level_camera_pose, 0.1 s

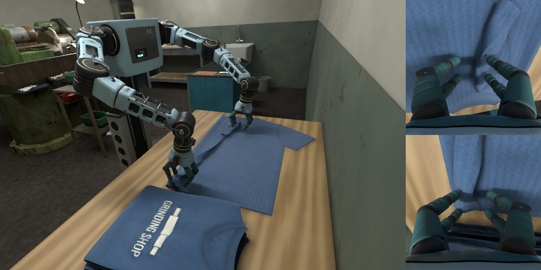R -114 500 613, -17 98 8, 90 19 -39, 42, tips 19 -29 131, 19 29 131, -19 29 131, -19 -29 131. L 161 497 1014, -18 98 8, -90 -19 39, 42, tips 19 29 131, 19 -29 131, -19 -29 131, -19 29 131. Base. Camera 536, -3 47 88, 100 6 0
R472625403483598508590519461042t500500500i500500500m500500500r500500500 L540624504482598508410481539042t500500500i500500500m500500500r500500500 B500500500

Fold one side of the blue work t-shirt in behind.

R473623403487599506591514461042t500499500i500501500m500501500 L542622503487599506409485540042r500501500
